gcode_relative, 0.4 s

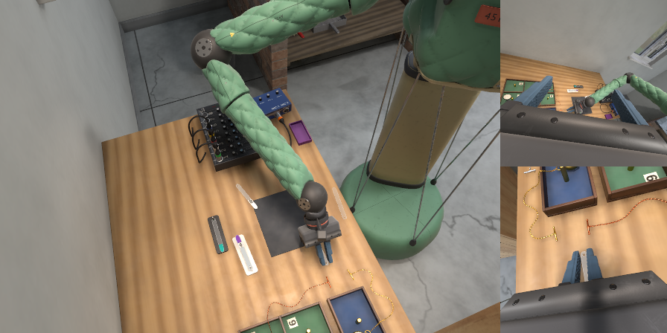R 632 -300 836, 51 35 -78, 56 -83 0, 13. L 738 -24 1432, 7 -94 -32, -94 -17 29, 110. Camera 1013 -342 1896, -51 -21 -83, -27 96 -8

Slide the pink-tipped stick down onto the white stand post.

T1 G91 G1 X0.9 Y-3.6 Z12.9 A-0.3 B0.0 C0.0 S8.6
T2 G91 G1 X0.1 Y-0.5 Z-0.1
